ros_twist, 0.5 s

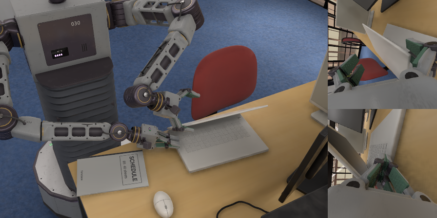R 557 255 31, 35 88 -32, -12 -30 -95, 0. L 606 295 202, 12 84 -53, 57 -49 -65, 112. Camera 1428 -229 1013, -69 35 -63, 45 90 0

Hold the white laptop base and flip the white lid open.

right_twist: {linear: {x: 0.000, y: -0.001, z: 0.000}, angular: {x: 0.00, y: 0.00, z: 0.00}}
right_gripper: {position: 0.000}
left_twist: {linear: {x: -0.098, y: 0.021, z: 0.035}, angular: {x: -0.63, y: -0.07, z: 0.68}}
left_gripper: {position: 0.112}
